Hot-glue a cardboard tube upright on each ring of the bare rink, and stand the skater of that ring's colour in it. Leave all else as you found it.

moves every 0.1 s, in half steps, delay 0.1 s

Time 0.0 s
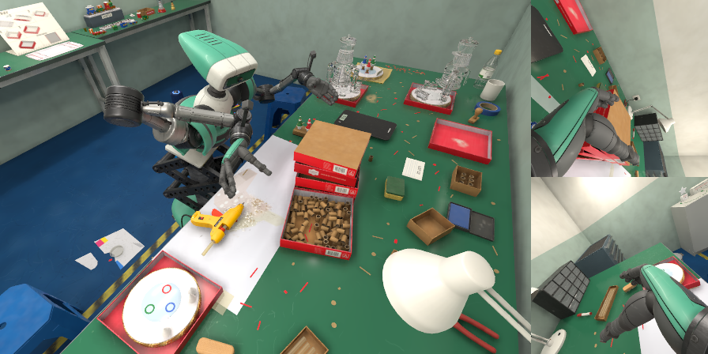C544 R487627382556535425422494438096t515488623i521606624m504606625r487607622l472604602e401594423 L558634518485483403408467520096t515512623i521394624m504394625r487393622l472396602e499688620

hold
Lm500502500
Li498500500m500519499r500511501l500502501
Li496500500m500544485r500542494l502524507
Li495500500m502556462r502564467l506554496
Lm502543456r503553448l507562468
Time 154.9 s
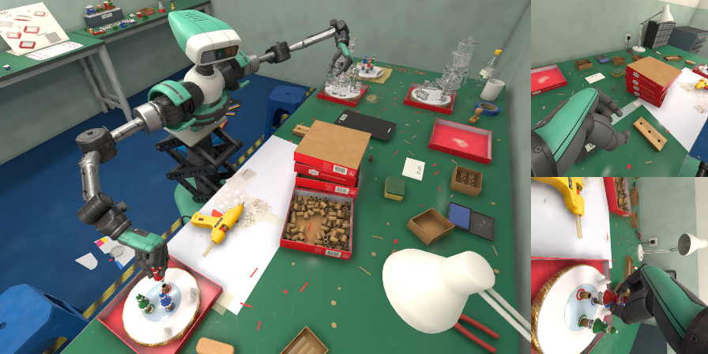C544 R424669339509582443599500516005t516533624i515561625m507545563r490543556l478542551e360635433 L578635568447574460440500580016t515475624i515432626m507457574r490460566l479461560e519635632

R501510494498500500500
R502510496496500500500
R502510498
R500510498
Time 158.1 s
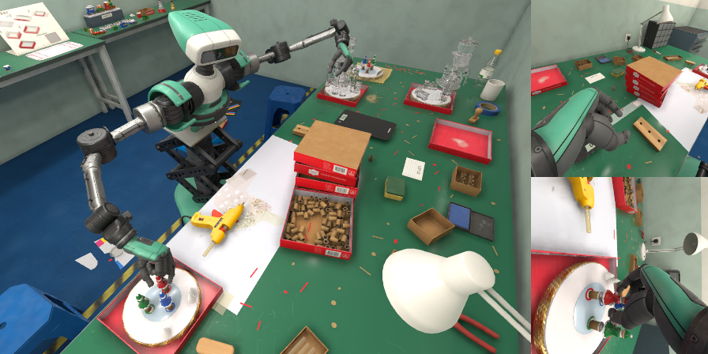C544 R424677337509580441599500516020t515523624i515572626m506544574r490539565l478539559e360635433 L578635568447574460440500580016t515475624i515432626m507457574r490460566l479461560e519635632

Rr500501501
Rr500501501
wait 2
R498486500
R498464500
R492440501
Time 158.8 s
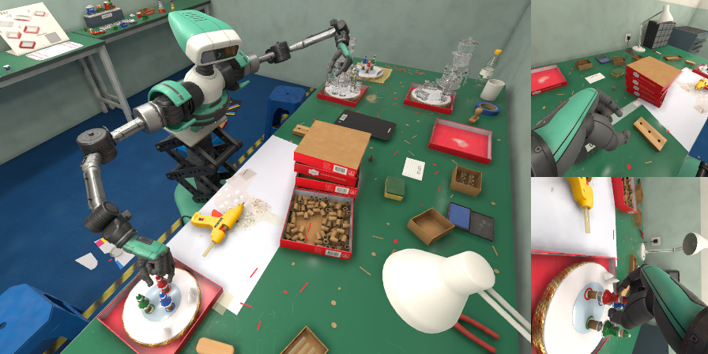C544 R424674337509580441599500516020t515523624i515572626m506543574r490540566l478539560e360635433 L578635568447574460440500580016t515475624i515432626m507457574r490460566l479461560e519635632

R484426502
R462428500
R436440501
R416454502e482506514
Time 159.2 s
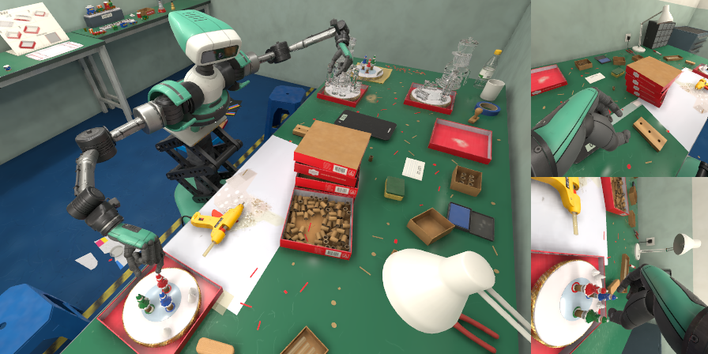C544 R417660338509580441599500516020t515523624i515572626m506543574r490540566l478539560e358634435 L579635568446574460440500580016t515475624i515432626m507457574r490460566l479461560e519635632

R412460502
R422466501
R438472501
R460482501
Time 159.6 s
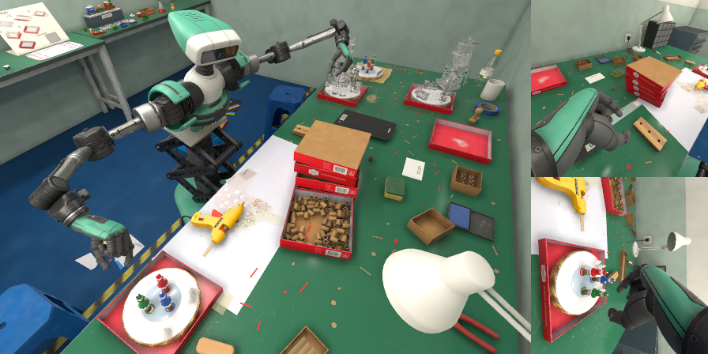C544 R401653338509581441599500516020t515523624i515572626m506543574r490540566l478539560e355635437 L578635568447574460440500580016t515475624i515432626m507457574r490460566l479461560e519635632

hold
R498498500
hold
hold
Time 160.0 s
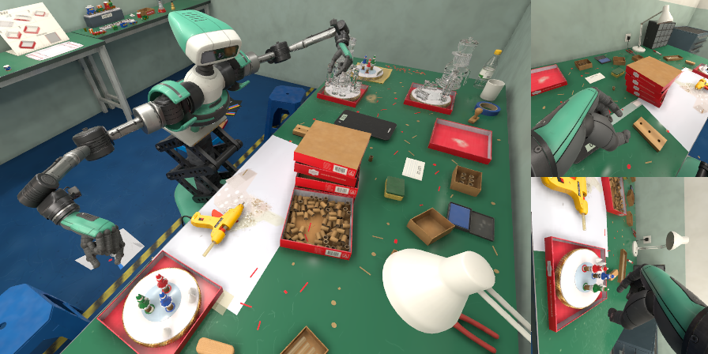C544 R399652338509581442599500516020t515523624i515572626m506543574r490540566l478539560e355635437 L578635568447574460440500580016t515475624i515432626m507457574r490460566l479461560e519635632

hold
hold
hold
hold
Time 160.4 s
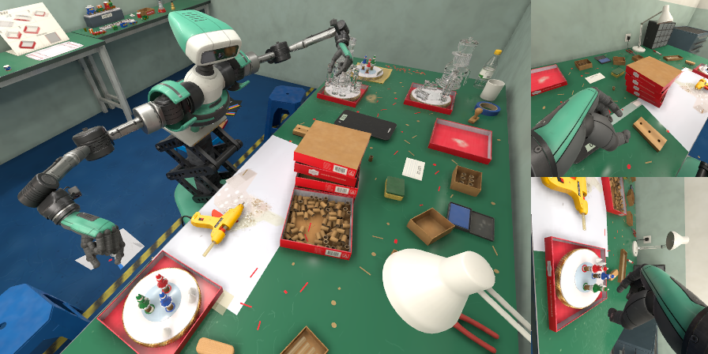C544 R399652338509581442599500516020t515523624i515572626m506543574r490540566l478539560e355635437 L578635568447574460440500580016t515475624i515432626m507457574r490460566l479461560e519635632

hold
hold
hold
hold
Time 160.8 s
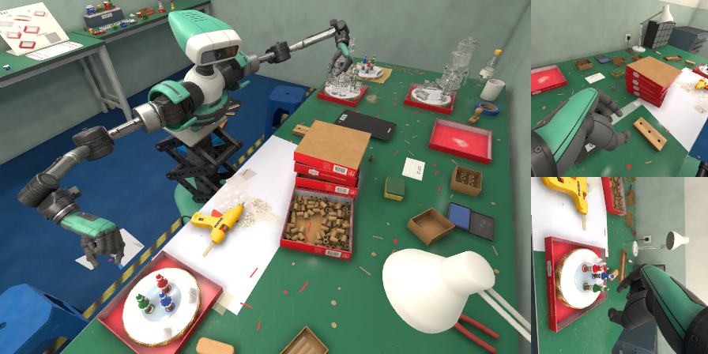C544 R399652338509581442599500516020t515523624i515572626m506543574r490540566l478539560e355635437 L578635568447574460440500580016t515475624i515432626m507457574r490460566l479461560e519635632

done
